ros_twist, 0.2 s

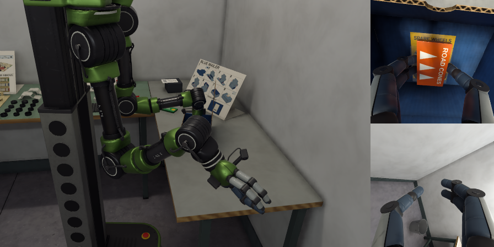R 515 -538 1119, 68 -67 -29, -13 -50 86, 33, tips 0 -26 146, 12 25 147, -12 25 146. L 421 340 836, 0 0 -100, 14 99 0, 50, tips 0 33 145, 12 -34 146, -12 -34 146. Base. Camera 310 -1077 1613, 3 89 -46, 100 -2 4

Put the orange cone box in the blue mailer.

right_twist: {linear: {x: 0.000, y: 0.000, z: 0.000}, angular: {x: 0.00, y: 0.00, z: 0.00}}
right_gripper: {position: 0.034}
right_thumb: {thumb_x: 0.000, thumb_y: 0.000, thumb_z: 0.000}
right_index: {index_x: 0.000, index_y: 0.000, index_z: 0.000}
right_middle: {middle_x: 0.000, middle_y: 0.000, middle_z: 0.000}
left_twist: {linear: {x: 0.000, y: 0.000, z: 0.000}, angular: {x: 0.00, y: 0.00, z: 0.00}}
left_gripper: {position: 0.056}
left_thumb: {thumb_x: 0.000, thumb_y: 0.027, thumb_z: -0.002}
left_index: {index_x: 0.000, index_y: -0.029, index_z: 0.000}
left_middle: {middle_x: 0.000, middle_y: -0.027, middle_z: 0.000}
cmd_vel: {linear: {x: 0.000, y: 0.000}, angular: {z: 0.00}}
